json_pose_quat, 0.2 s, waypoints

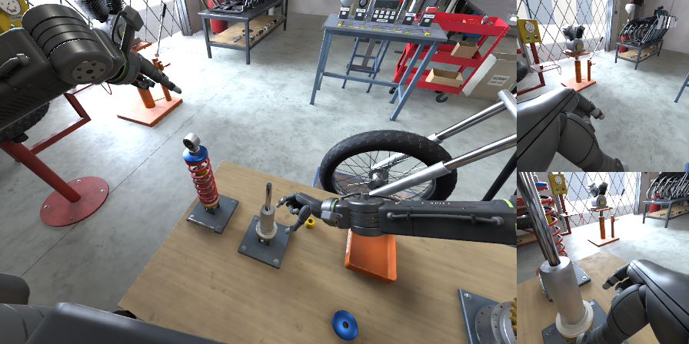R 410 3 126, -31 64 -71, 90 44 0, 45, tips 13 0 104, 13 78 105, 5 37 61, -8 33 53, -18 34 47. L 537 302 401, 52 -45 -73, -66 -75 0, 43, tips 13 0 104, 13 -75 107, 5 -36 62, -8 -34 55, -18 -33 50. Base. Camera 130 16 615, 65 13 -75, 20 -98 0
{"right": {"position": [0.410, 0.003, 0.126], "rotation": [0.323, -0.491, -0.783, -0.204], "gripper": 0.045, "thumb": [0.013, 0.000, 0.104], "index": [0.013, 0.078, 0.105], "middle": [0.005, 0.037, 0.061], "ring": [-0.008, 0.033, 0.053], "little": [-0.018, 0.034, 0.047]}, "left": {"position": [0.537, 0.302, 0.401], "rotation": [0.128, 0.870, -0.327, 0.346], "gripper": 0.043, "thumb": [0.013, 0.000, 0.104], "index": [0.013, -0.075, 0.107], "middle": [0.005, -0.036, 0.062], "ring": [-0.008, -0.034, 0.055], "little": [-0.018, -0.033, 0.050]}, "base": [0.000, 0.000, 0.000]}

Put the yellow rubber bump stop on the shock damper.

{"right": {"position": [0.453, -0.047, 0.135], "rotation": [0.336, -0.418, -0.826, -0.171], "thumb": [0.013, 0.000, 0.105], "middle": [0.005, 0.037, 0.062], "ring": [-0.008, 0.033, 0.055], "little": [-0.018, 0.033, 0.049]}, "left": {"thumb": [0.012, 0.000, 0.104], "index": [0.013, -0.079, 0.105], "ring": [-0.009, -0.034, 0.055]}}
